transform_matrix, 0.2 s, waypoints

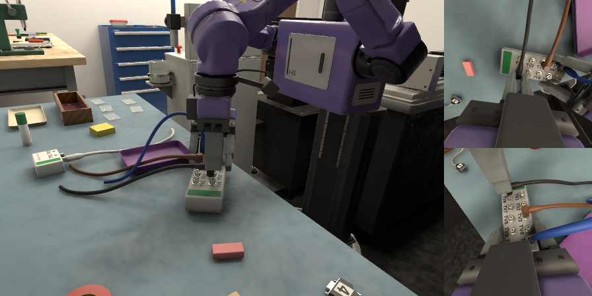R 560 217 833, 40 66 -64, 86 -52 0, 64. L 591 292 879, 1 1 -100, -51 -86 -1, 12. Camera 799 707 1115, -43 -80 -41, -89 46 3
right matrix: 0.329 0.857 0.397 0.560 0.549 -0.515 0.658 0.217 0.768 0.002 -0.640 0.833; gripper: 0.064
left matrix: 0.858 -0.514 0.011 0.591 -0.514 -0.858 0.006 0.292 0.006 -0.011 -1.000 0.879; gripper: 0.012

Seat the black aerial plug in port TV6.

right matrix: 0.340 0.857 0.386 0.561 0.564 -0.515 0.646 0.218 0.752 -0.002 -0.659 0.819; gripper: 0.054
left matrix: 0.853 -0.521 -0.004 0.591 -0.521 -0.853 -0.002 0.295 -0.002 0.004 -1.000 0.879; gripper: 0.000
